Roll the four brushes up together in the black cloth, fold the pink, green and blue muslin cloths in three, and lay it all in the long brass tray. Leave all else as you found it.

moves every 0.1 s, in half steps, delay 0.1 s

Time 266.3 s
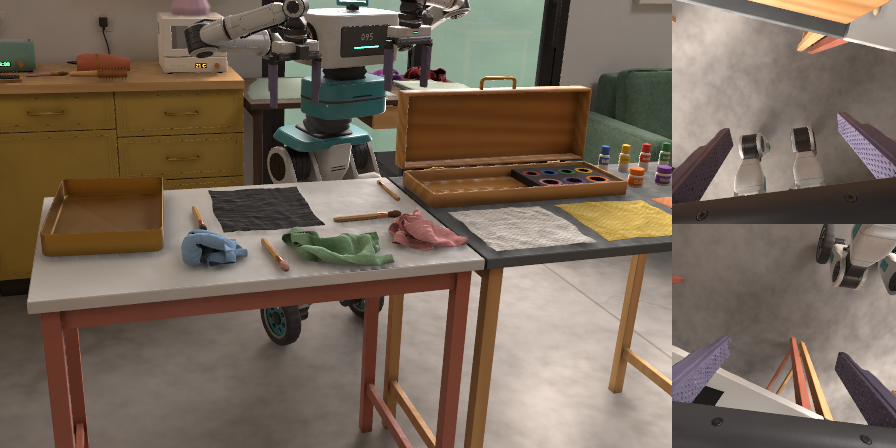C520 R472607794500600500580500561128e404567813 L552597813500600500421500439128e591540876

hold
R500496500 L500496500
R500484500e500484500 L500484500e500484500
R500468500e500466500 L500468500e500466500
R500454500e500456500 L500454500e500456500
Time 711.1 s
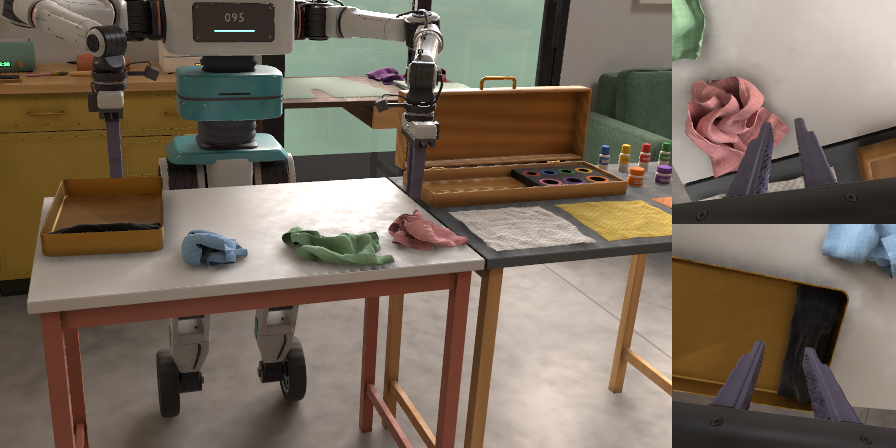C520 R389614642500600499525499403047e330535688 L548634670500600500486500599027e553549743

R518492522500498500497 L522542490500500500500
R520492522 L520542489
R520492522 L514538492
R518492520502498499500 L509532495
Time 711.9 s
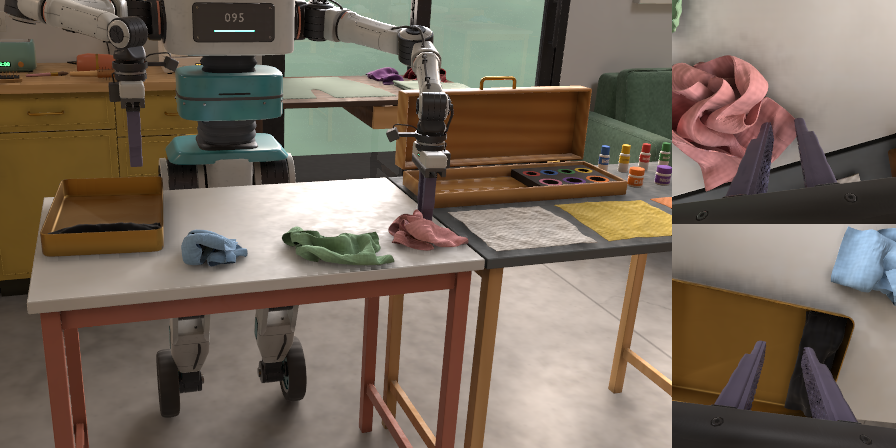C520 R396610650500600500527500404044e332533688 L553648668500600501486499599027e549558739

R517494518500498500497 L500512500
R515494517 L500508500
R515494517e508490498 L500506500500500500497
R514494515500498500496e508490498
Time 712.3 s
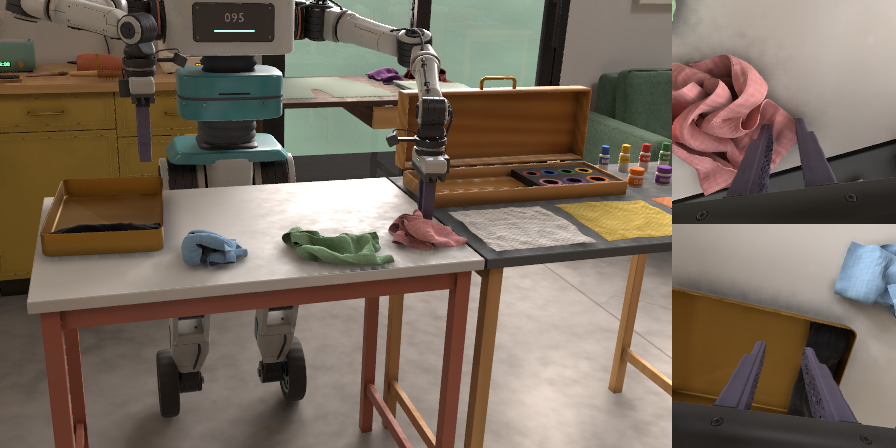C520 R400609654500600499528499404041e333531687 L553650668500600500486500599027e548558738

R514494513e506492498
R511496511
R506498507
R502500501
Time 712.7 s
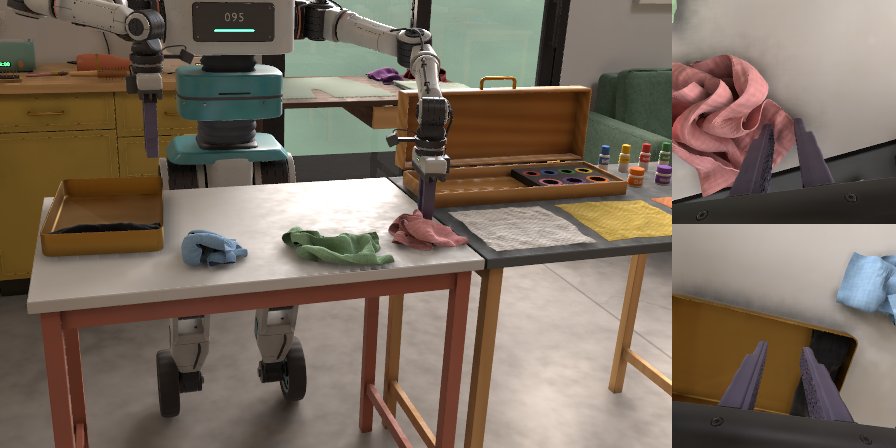C520 R402608657500600499529499404040e334530687 L553650667500600500486500599024e548558738

hold
hold
L501506502500500500503
hold
hold
L501506502500500500497
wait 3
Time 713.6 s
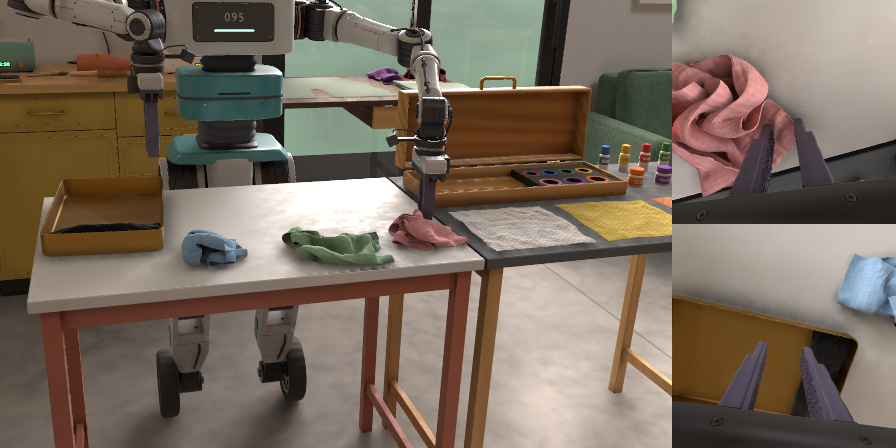C520 R403608657500600499529499404040e334530687 L553650667500600499486501599024e549558739

hold
hold
L501506502502500499495
hold
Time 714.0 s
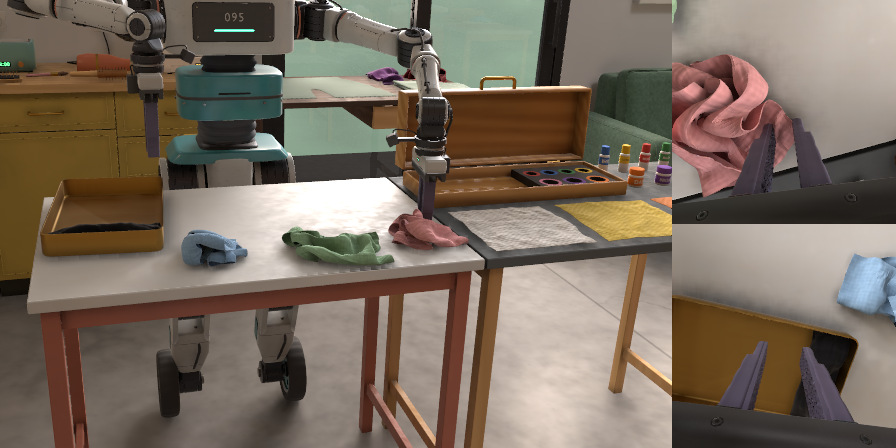C520 R403608657500600499529499404040e334530687 L553650667500600500486500599017e549558739

hold
hold
L501506502500500500496
hold
hold
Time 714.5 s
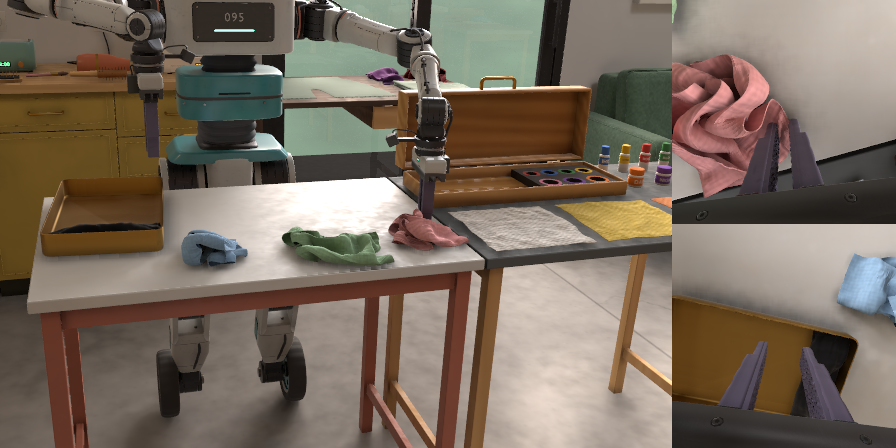C520 R403608657500600499529499404040e334530687 L553650667500600500486500599013e549558739

hold
L501506502500500500496
hold
hold
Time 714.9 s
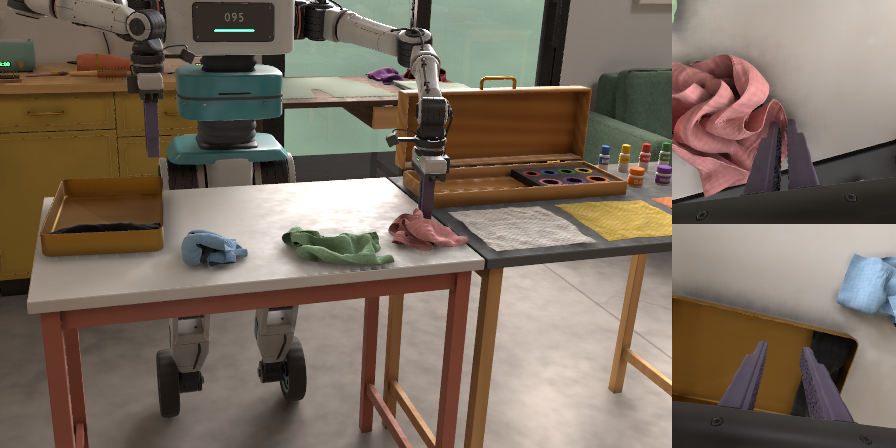C520 R403608657500600499529499404040e334530687 L553650667500600499486501599008e549558739

hold
L501506502502500499497
hold
L501508502500500500507
hold
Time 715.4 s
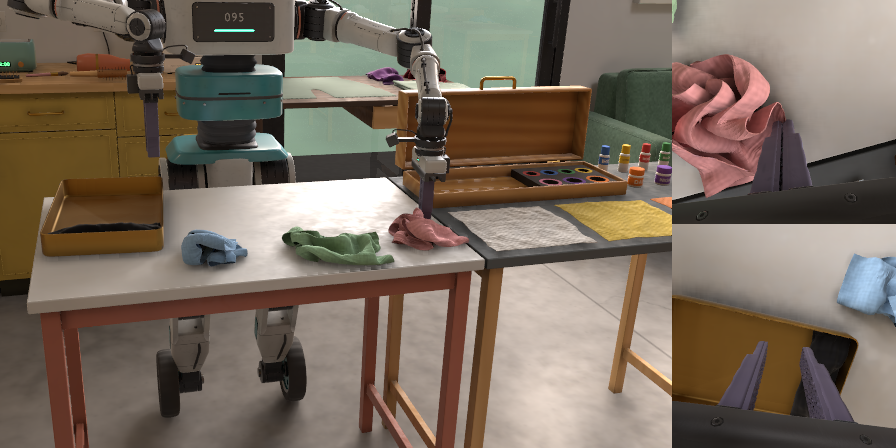C520 R403608657500600499529499404040e334530687 L553650667500600500486500599000e549558739

hold
hold
hold
hold
L499506502502500501495
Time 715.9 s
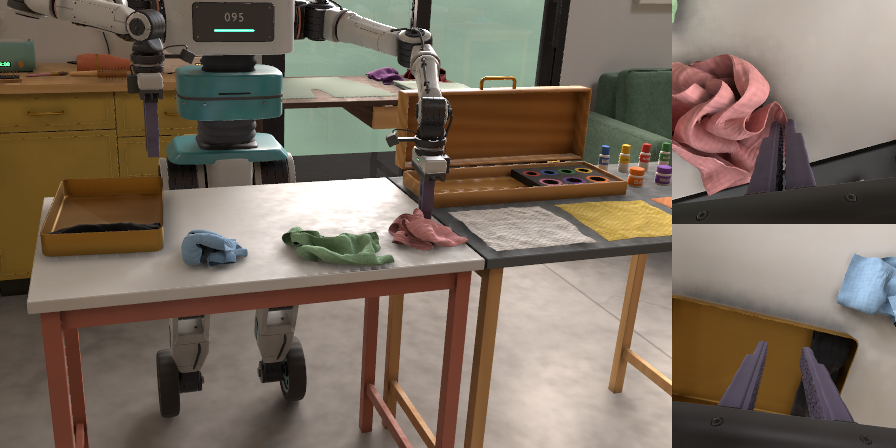C520 R403608657500600499529499404040e334530687 L553650667500600499486501599004e549558739

hold
hold
hold
hold
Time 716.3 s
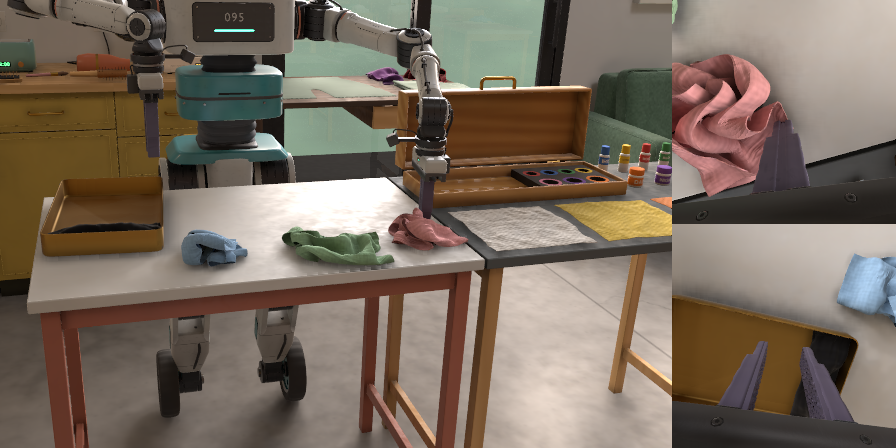C520 R403608657500600499529499404040e334530687 L553650667500600500486500599000e548558738

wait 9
L501498502
L501490502500500500519
L501488502
L499488502500500500538
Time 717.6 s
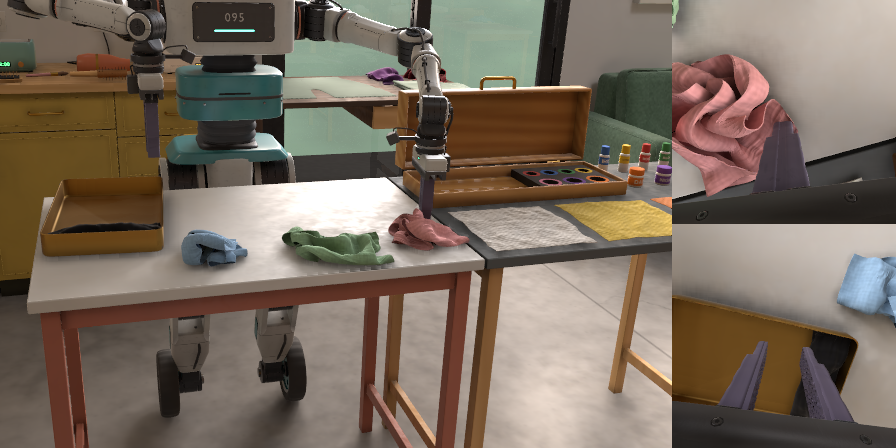C520 R403608657500600499529499404040e334530687 L553648668500600500486500599000e549557739

L498492501
R500500500 L499494498
hold
hold
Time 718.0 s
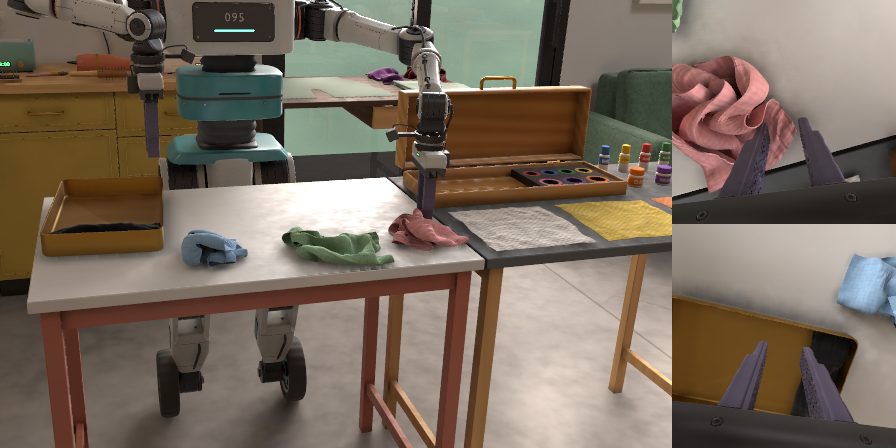C520 R403608657500600499529499404040e334530687 L553647668500600500486500599038e549557739

hold
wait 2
L501500489
L503502479
L501502479
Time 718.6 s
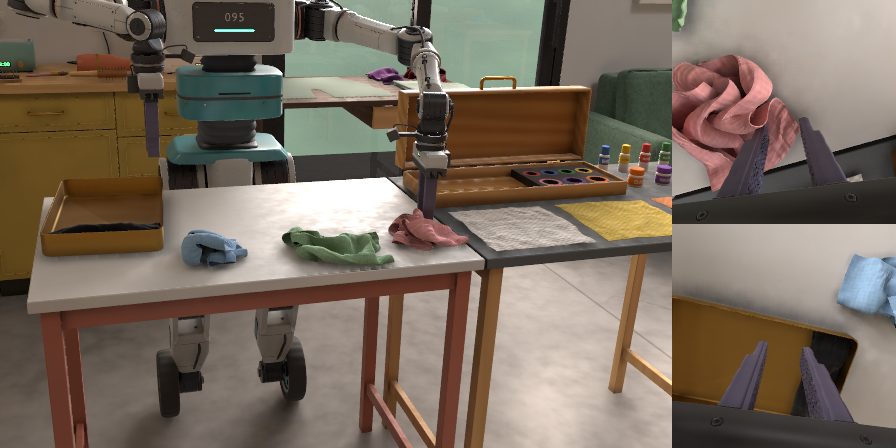C520 R403608657500600499529499404040e334530687 L553647665500600500486500599038e547557737

L500502485
L500508494
L499514498
L500516500
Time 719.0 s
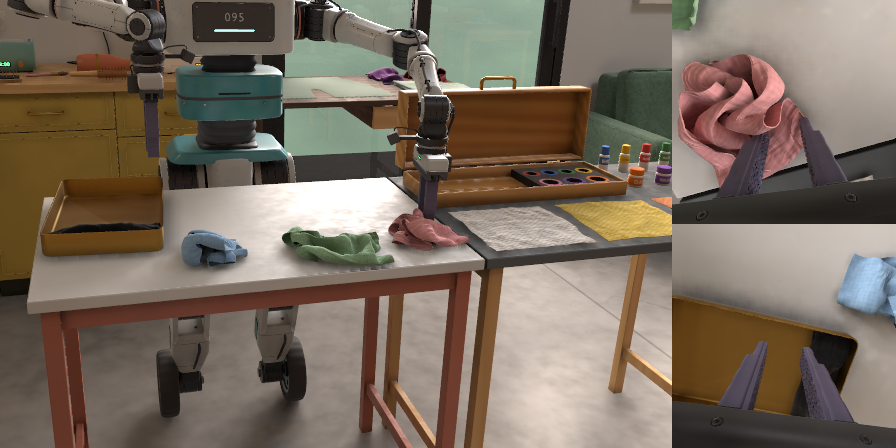C520 R403608657500600499529499404040e334530687 L553649663500600500486500599038e545559735

L500514500
L500510500
Le499498498
hold
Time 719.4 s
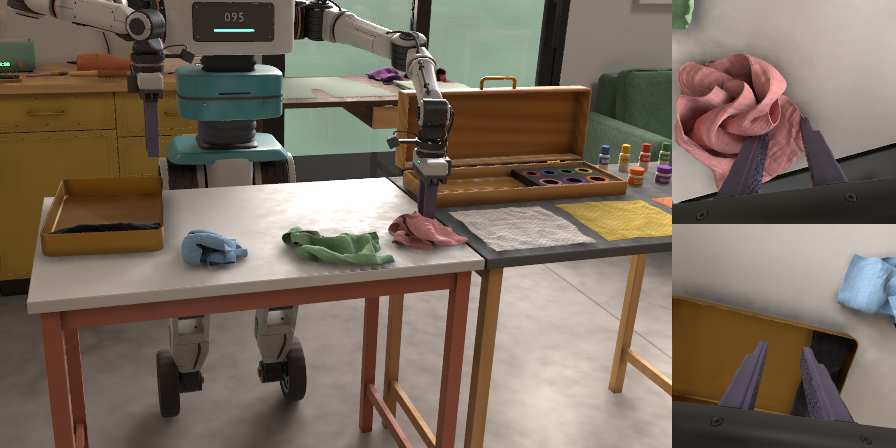C520 R403608657500600499529499404040e334530687 L553650663500600500486500599038e545559734

hold
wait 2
L500506500500500500494
hold
hold
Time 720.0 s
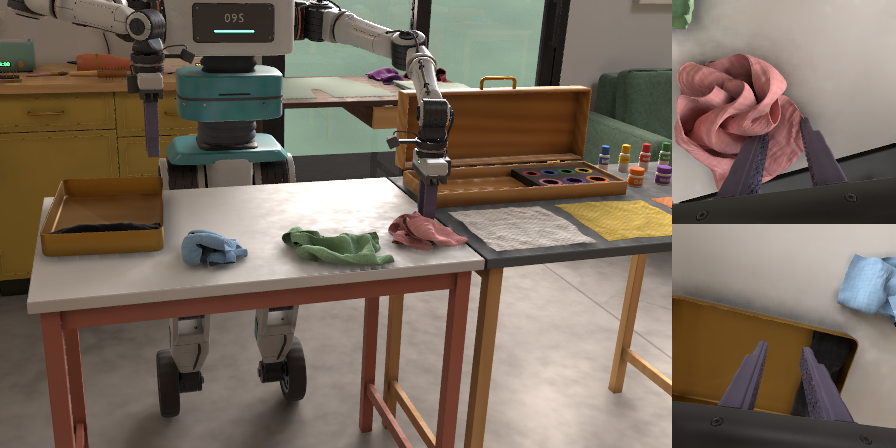C520 R403608657500600499529499404040e334530687 L553650663500600500486500599038e545559734

hold
hold
hold
L501506502500500500496
hold
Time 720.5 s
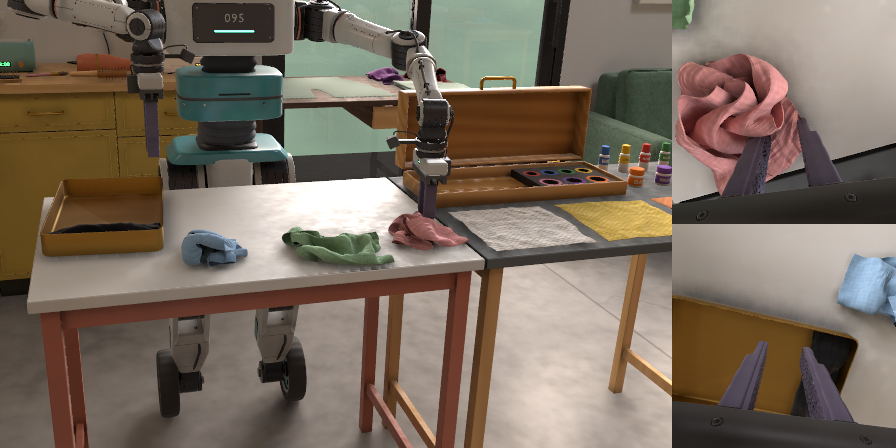C520 R403608657500600499529499404040e334530687 L553650663500600500486500599028e545559734

hold
hold
L500506500500500500495
hold
hold
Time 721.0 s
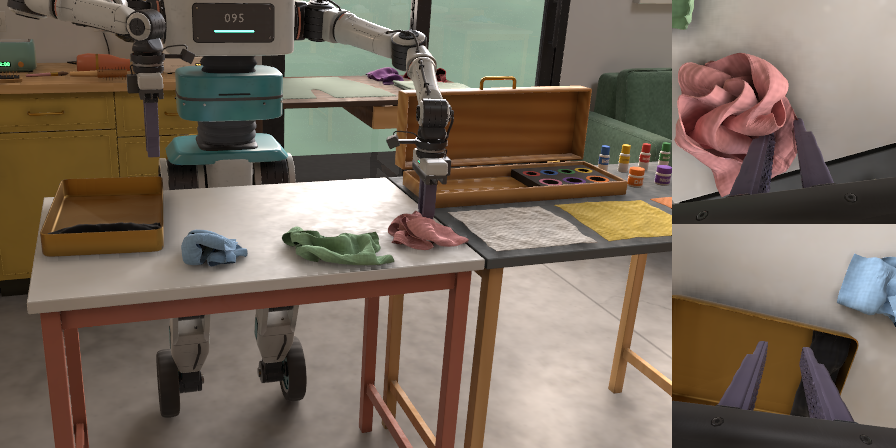C520 R403608657500600499529499404040e334530687 L553650663500600500486500599024e545559734

hold
L501506502500500500495
hold
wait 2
L501506502500500500495
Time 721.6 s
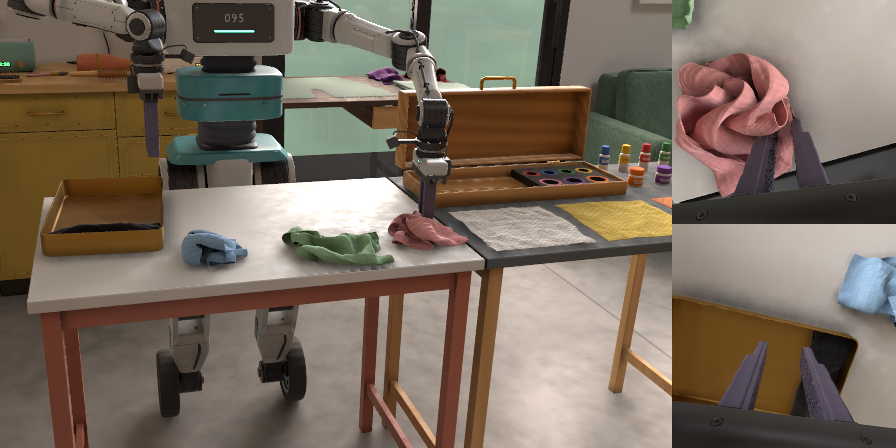C520 R403608657500600499529499404040e334530687 L553650663500600500486500599019e545559734

hold
hold
hold
L501506502500500500496
hold
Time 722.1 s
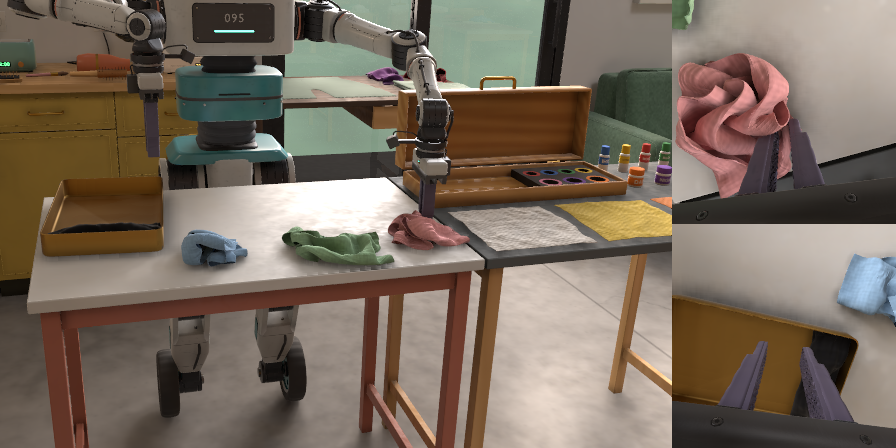C520 R403608657500600499529499404040e334530687 L553650663500600500486500599010e545559734

hold
hold
L500506500500500500497
hold
L501508502500500500503
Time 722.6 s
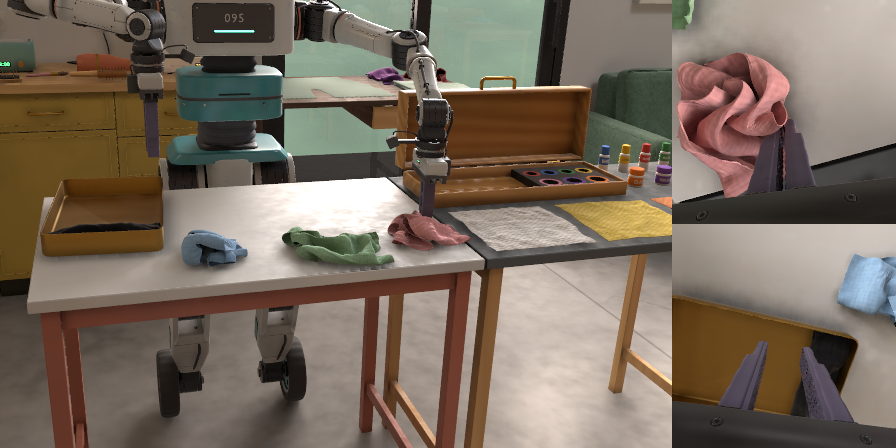C520 R403608657500600499529499404040e334530687 L553650663500600500486501599004e545559734

hold
L501506502502500499495
hold
hold
hold
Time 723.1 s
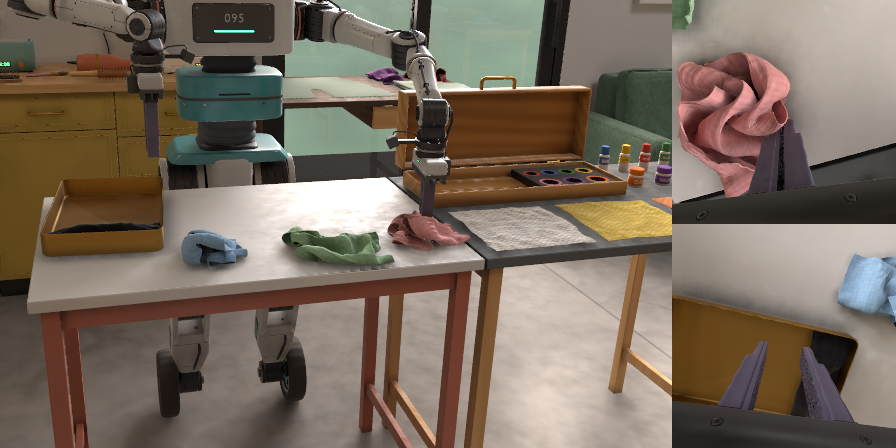C520 R403608657500600499529499404040e334530687 L553650663500600500486500599002e545559734

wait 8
R518498504504500491503 L501482502
R536498509507500481505 L501454502
R540498510506500478500 L499438502
R540496510506500478507 L497436503
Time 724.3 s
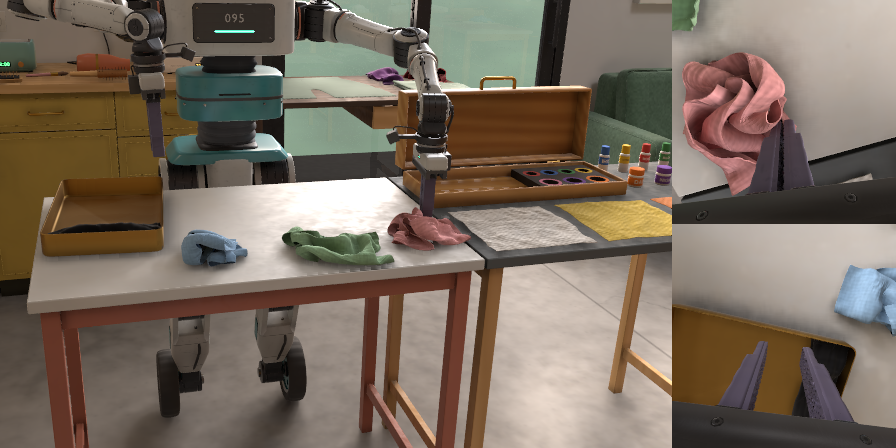C520 R408608658509600503529500404043e333532687 L553643663501600500486500599002e547555736

R538498511506498478500 L497438503e509464512
R537498509506500478503 L497438503e509464510
R536498511506500478500 L497436505e509468512
R534498510506500478500 L496436507e509474510
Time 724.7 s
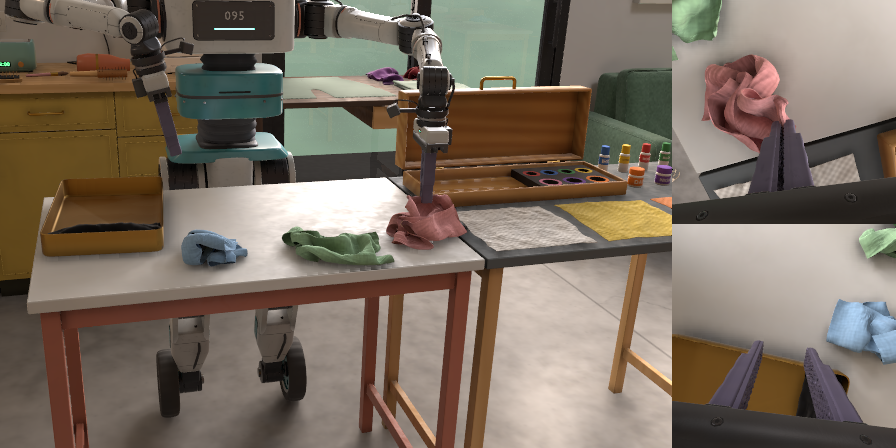C520 R416607661525596508529500404050e331536688 L553630664501600500486500599002e550548739

R533496508506500478500 L493434506501498502500e506470509
R531500508506500478505 L490436509501494502500e505466511
R531502508506500478500e491522505 L489434511500492500500e508470514
R529498509507500480500 L485428512500492500500e506468515
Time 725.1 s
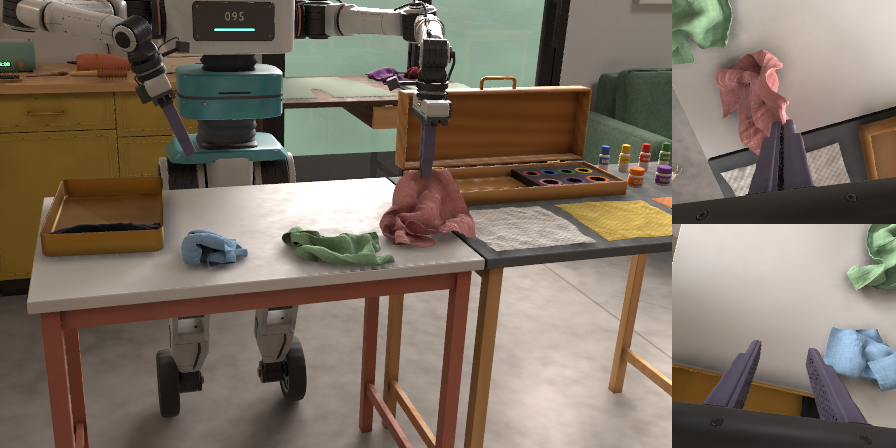C520 R424607663543589513529500404055e328540689 L550613666500600500483500598002e551541742

R529498507507500480500 L481428515500492500500
R527500507506500478505 L478432518502492499500
R524500506506500478500 L474432517502490501500
R522502506506500478500 L472434520501490502500
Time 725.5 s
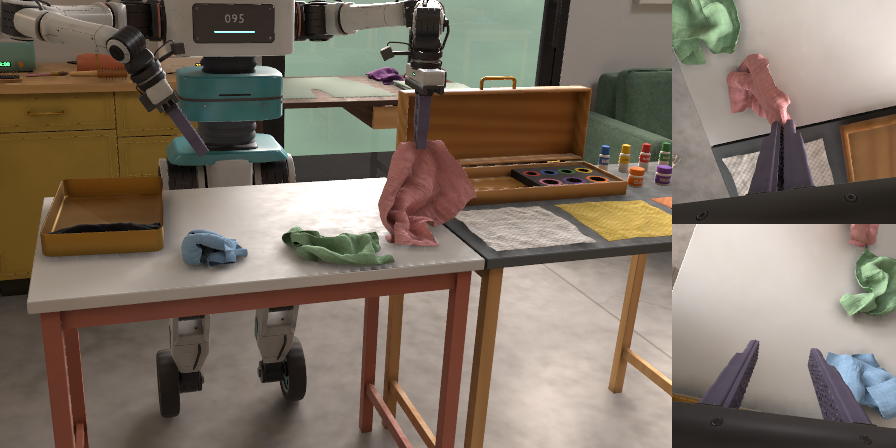C520 R430607664557580517529500404060e327544690 L546597670500600500476500597002e552534745

R522500506505500480500 L472434520500492500500
R522500506506500484500 L470436518500494500500
R522500506506500484500 L461436519502496499500
R522502505504500484503 L454438523e493464506
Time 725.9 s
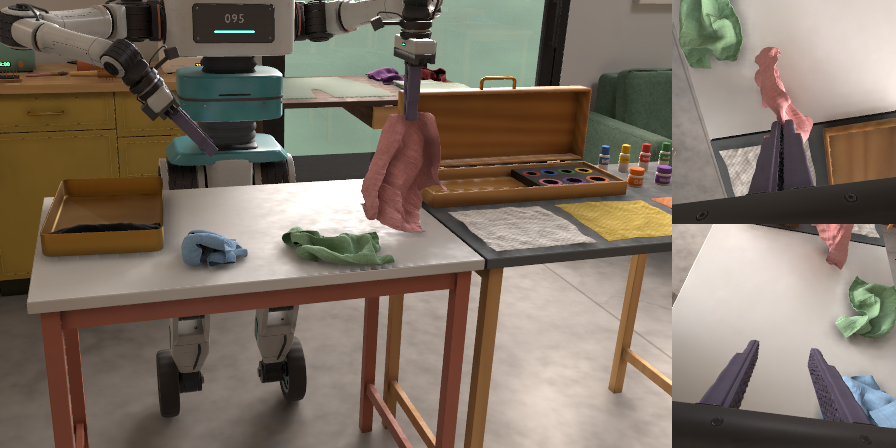C520 R434607665566572520529500404060e326549690 L540585674500600499472501596002e552529747

R520504505504500484500 L444434523e491462505
R522502506504500484504 L436434523501500502500
R522504506504500484500 L431440522
R520504505506500484504 L431446520
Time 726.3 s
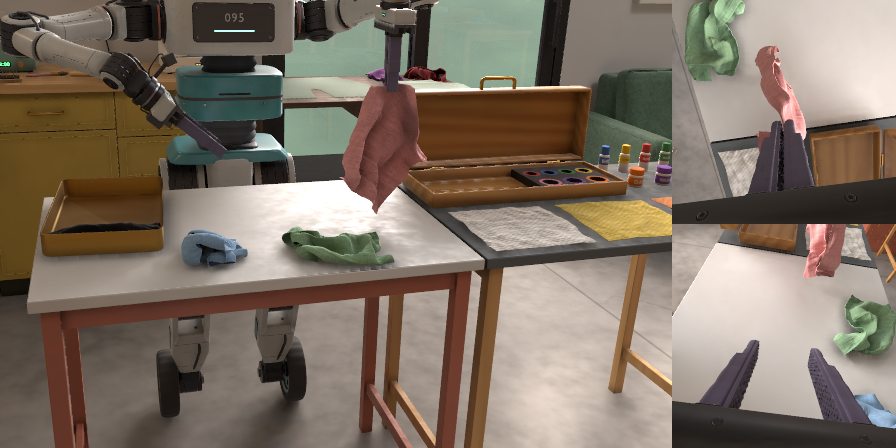C520 R439607667574563522529500404064e326553690 L527570679500600500471500596002e550521748

R518504504506500484500 L432458516
R518504506504500484500 L435470511
R518502504504500484500 L436480502
R516504504504500484500 L437488498e476480479
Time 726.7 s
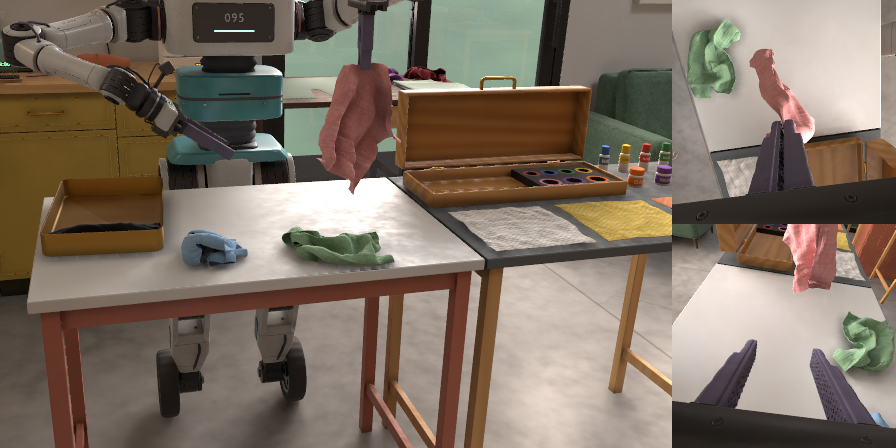C520 R443608668581553525530500404065e326559691 L512562682500600500471500596002e546517744

R513504503504500484500 L435492497e473480478
R511504503504500484503 L434494495e471484477
R511502501504500484500 L438494494
R509502502506500484504 L447494494
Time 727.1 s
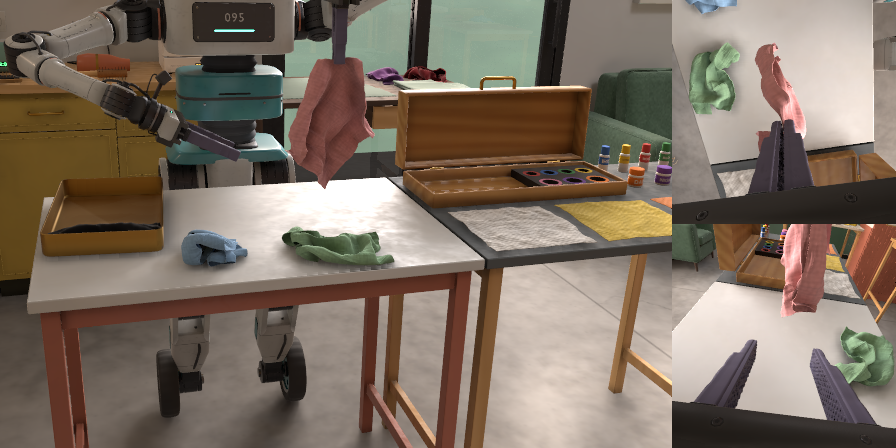C520 R446609668587542527530499404066e327565692 L498560682500600500472500596002e539513739

R507502502506500484500 L459496494
R504500501505500486500 L472500497
R502500499502502491500 L487500499
R500500500
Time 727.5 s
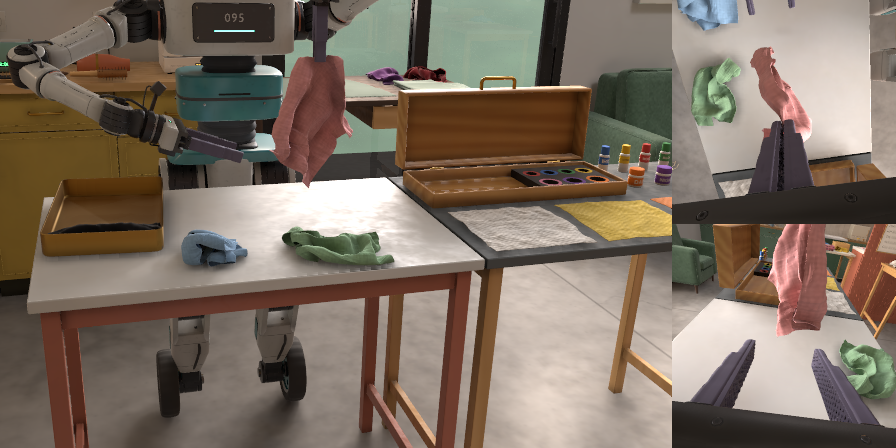C520 R448609669591531528529500404069e327570693 L490559681500600500471500596002e536512736

R498500501500500500500
hold
R500500500
hold
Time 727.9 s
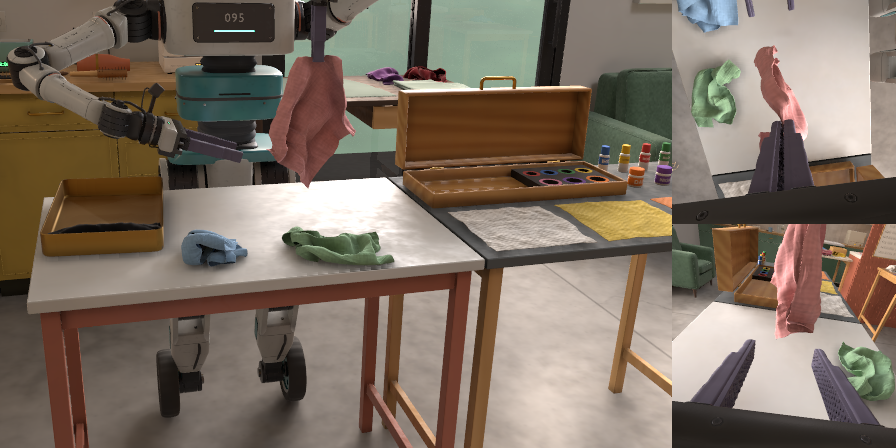C520 R447609669591531528529500404069e327570693 L490559681500600500471500596002e536512736

hold
hold
hold
hold
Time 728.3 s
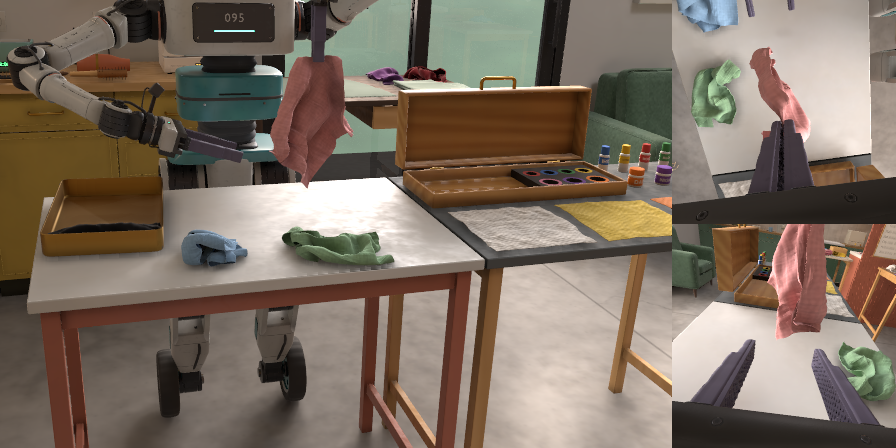C520 R447609669591531528529500404069e327570693 L490559681500600500472500596002e536512736

hold
hold
hold
hold
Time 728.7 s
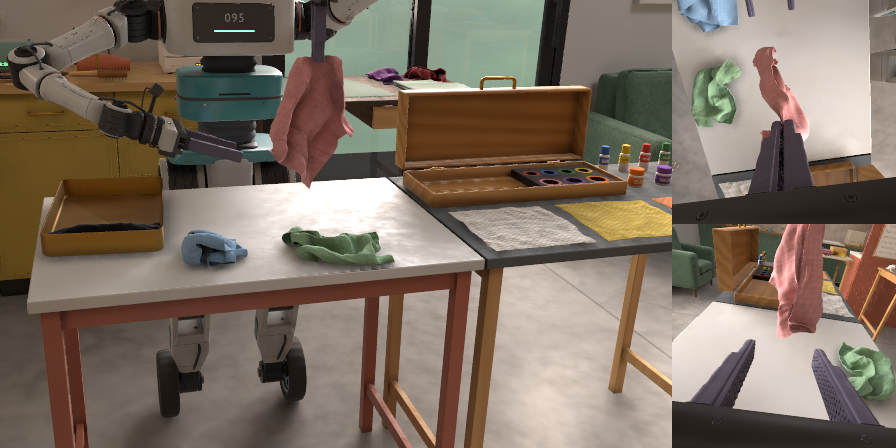C520 R447609669591531528529500404069e327570693 L490559681500600500471500596002e536512736

hold
hold
hold
hold
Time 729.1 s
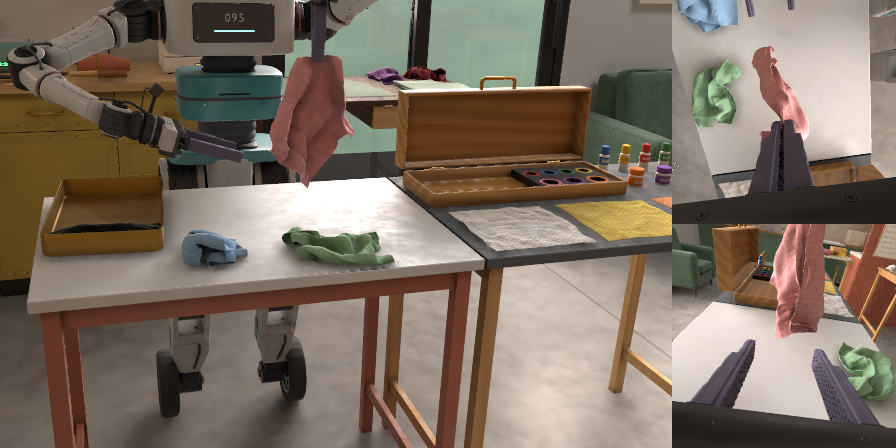C520 R447609669591531528529500404069e327570693 L490559681500600500471500596002e536512736

hold
hold
hold
hold
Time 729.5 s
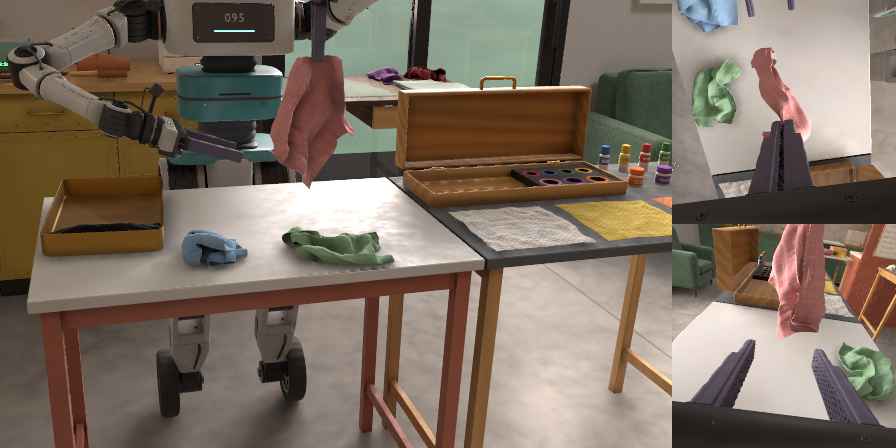C520 R447609669591531528529500404069e327570693 L490559681500600500471500596002e536512736

hold
hold
hold
hold
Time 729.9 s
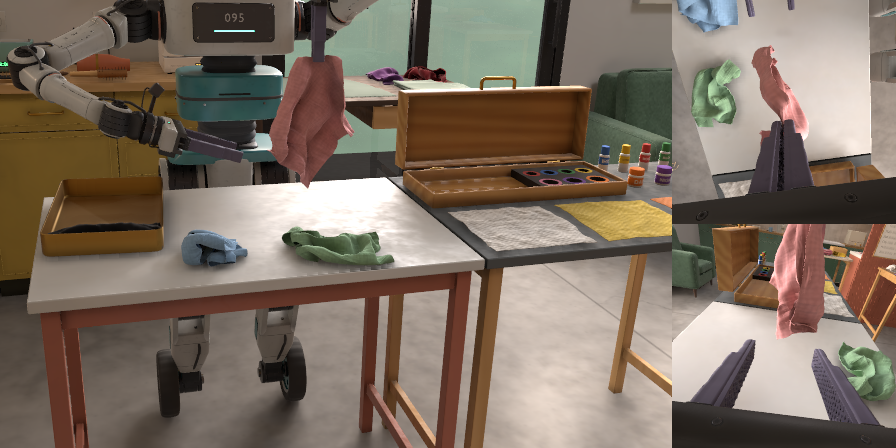C520 R447609669591531528529500404069e327570693 L490559681500600500471500596002e536512736

hold
hold
hold
hold
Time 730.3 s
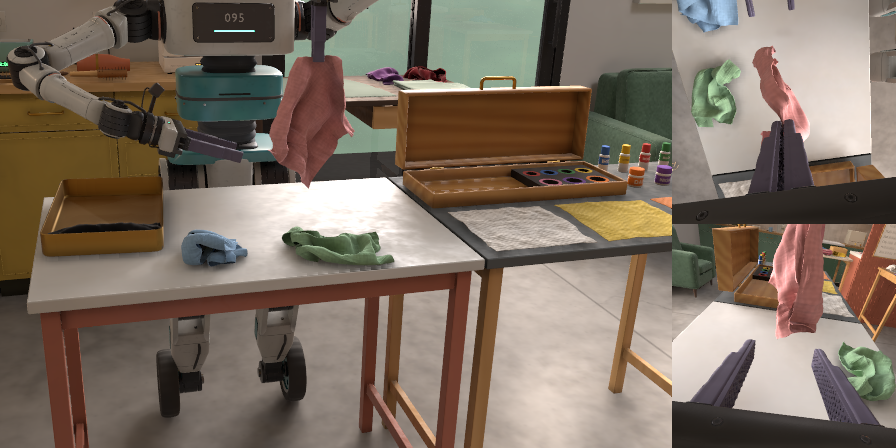C520 R447609669591531528529500404069e327570693 L490559681500600500471500596002e536512736

hold
hold
hold
hold
R498498509499516498494
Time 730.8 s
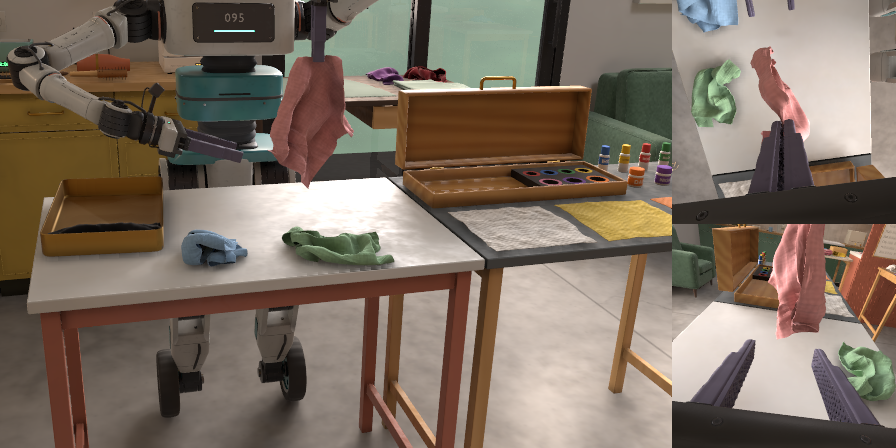C520 R447609669591531528529500404069e327570693 L490559681500600500471500596002e536512736

R497494519501530496488
R496492524500536494500
R499494519500536494482
R500494516500536494500
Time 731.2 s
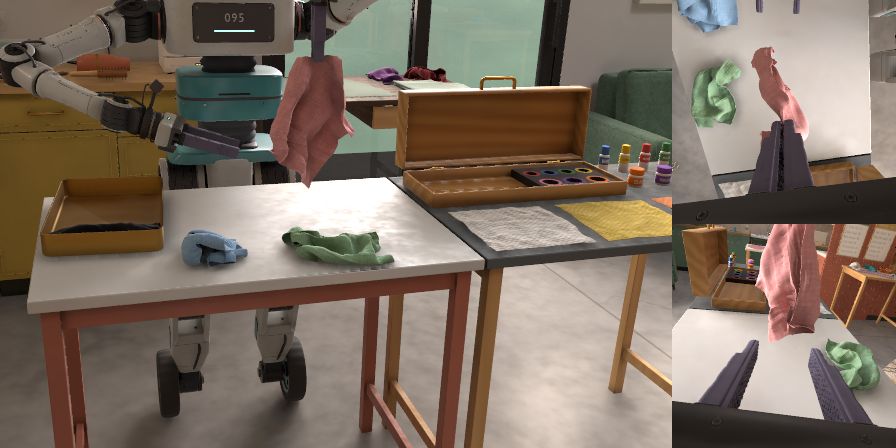C520 R447608673596527504504499400051e317569702 L490559681500600500472500596002e536512736

R502494516498536494494
R506494513498536494500
R507496511500536494494
R506496507500536494500e502532516
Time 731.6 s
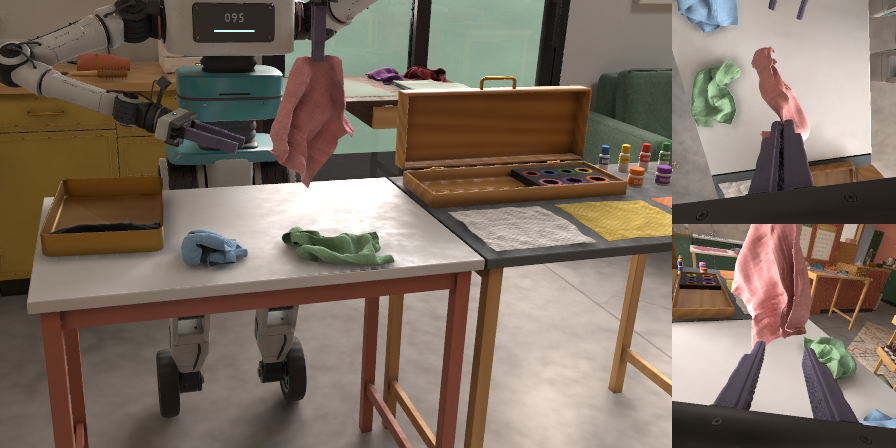C520 R448607677594522474473499404039e313572707 L490559681500600500471500596002e536512736

R507494504498536494500e511542511
R511494503499536496500
R516494500499534496496
R520494499497532495500
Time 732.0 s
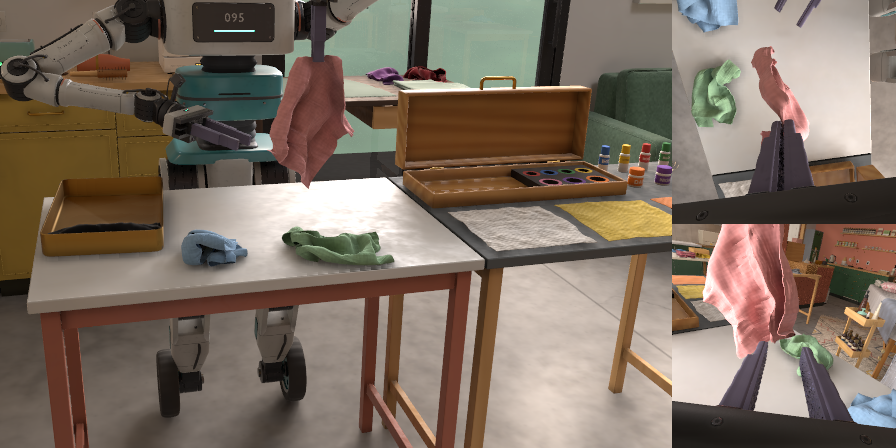C520 R451605677586519453452500412035e318582708 L490559681500600500471500596002e536512736

R522494498495532495497
R524494498497532495500
R526494497497532497500
R524496498497532497500
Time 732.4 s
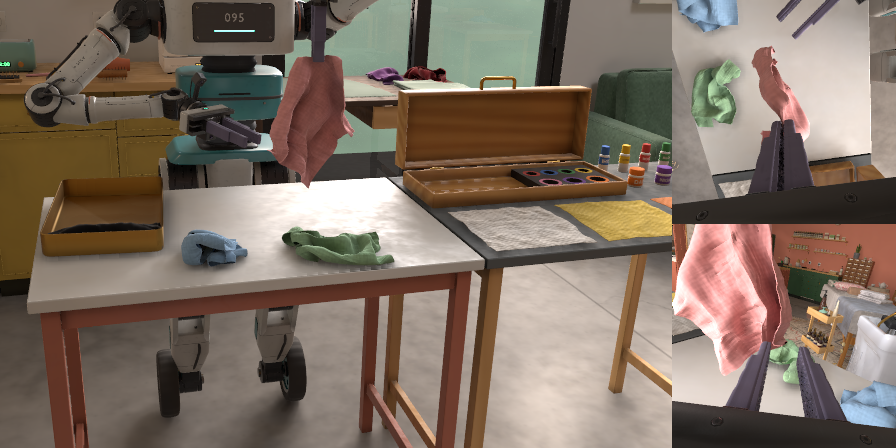C520 R456604677573515433432499426032e333598708 L490559681500600500471500596002e536512736

R522496496497532497496
R516498498497532495500
R510498499497530495500
R504498499498520499500
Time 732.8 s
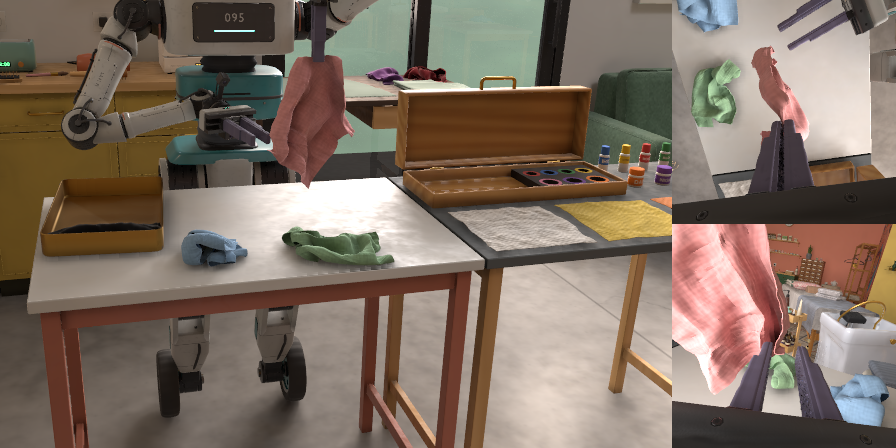C520 R460603677555510417417500444028e352611713 L490559681500600500471500596002e536512736

R500500500
hold
hold
hold
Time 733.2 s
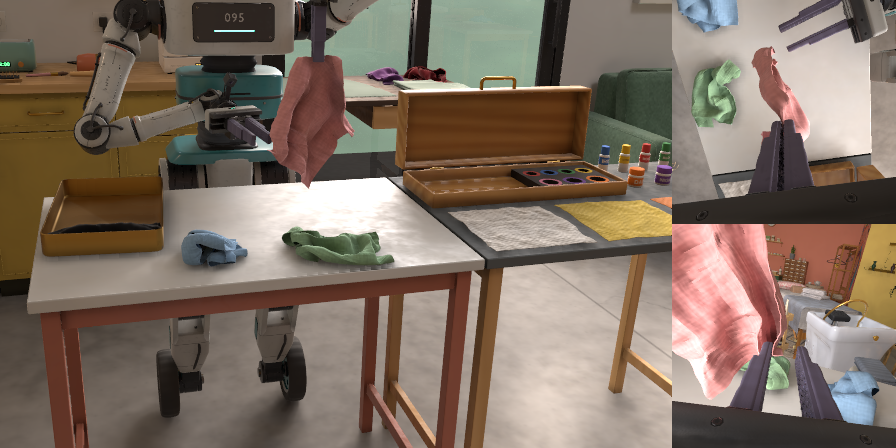C520 R460603677552510415415500447028e354613714 L490559681500600500472500596002e536512736

hold
hold
R507500496
R513500494
R516502492
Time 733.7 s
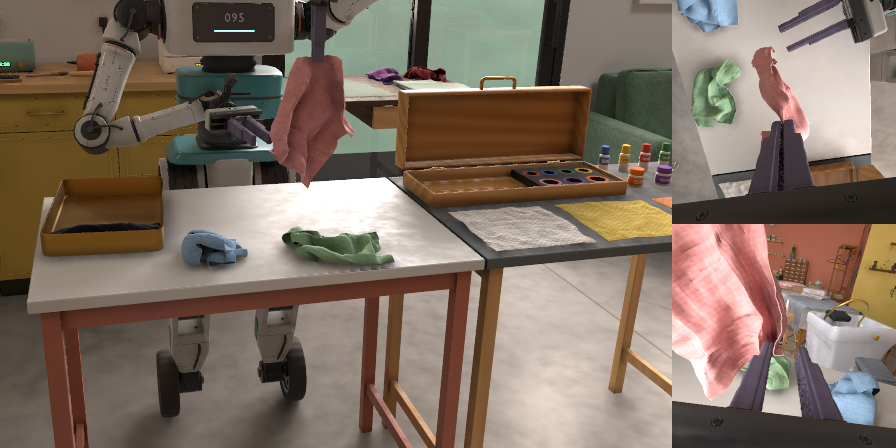C520 R461603676553510416415500447028e355613714 L490559681500600500471500596002e536512736

R515502488
R516502481
R517502477
R519504472
